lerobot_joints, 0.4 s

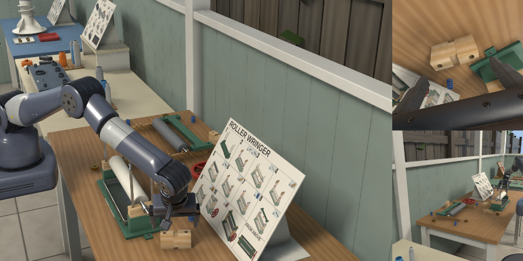R joints 60 75 35 20 88 -134, 418 -470 84, 15 42 -89, -94 34 0, 104. Torso joints 532. Base. Camera -2 -1599 898, 36 84 -41, 92 -40 -1
{"j1.pos": 60.1, "j2.pos": 75.4, "j3.pos": 34.7, "j4.pos": 20.1, "j5.pos": 88.0, "j6.pos": -134.3, "grip.pos": 94, "t1.pos": 532.0, "forward.pos": 0.0, "left.pos": 0.0, "turn_left.pos": 0.0}

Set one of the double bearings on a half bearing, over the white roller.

{"j1.pos": 59.7, "j2.pos": 79.0, "j3.pos": 35.0, "j4.pos": 20.3, "j5.pos": 84.2, "j6.pos": -135.3, "grip.pos": 94, "t1.pos": 532.0, "forward.pos": 0.2, "left.pos": -0.1, "turn_left.pos": 0.0}
